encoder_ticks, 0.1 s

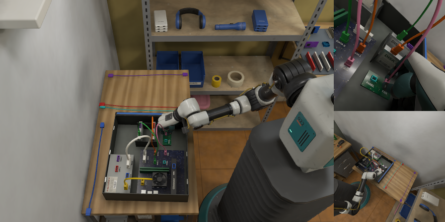R joints -12 25 106 7 -59 29, 391 -378 49, 0 -1 -100, 95 -30 0, 0, tips 16 37 124, 16 57 126, 7 44 67, -10 42 60, -22 41 54. Torso joints 445. Base. Camera 582 321 1215, -16 -57 -81, -96 27 0
1912,2335,3257,2132,1372,2374,0,16,37,124,16,57,126,7,44,67,-10,42,60,-22,41,54,445,0,0,2048

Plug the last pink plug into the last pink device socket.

1907,2344,3258,2138,1376,2379,0,16,44,123,17,50,124,7,44,66,-10,42,60,-21,41,53,445,0,0,2048
